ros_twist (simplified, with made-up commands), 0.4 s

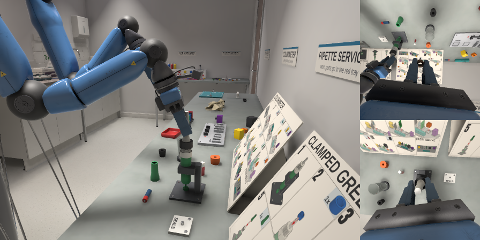R 594 -143 204, 38 -3 -92, -7 -100 1, 29. L 510 89 315, 45 -28 -85, 52 86 0, 16. Base. Camera 532 -776 414, 7 96 -28, 100 -7 0

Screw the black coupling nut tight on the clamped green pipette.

right_twist: {linear: {x: 0.000, y: 0.000, z: -0.002}, angular: {x: 0.00, y: 0.00, z: 0.00}}
right_gripper: {position: 0.052}
left_twist: {linear: {x: 0.000, y: 0.000, z: 0.000}, angular: {x: 0.00, y: 0.00, z: 0.00}}
left_gripper: {position: 0.000}
cmd_vel: {linear: {x: 0.000, y: 0.000}, angular: {z: 0.000}}
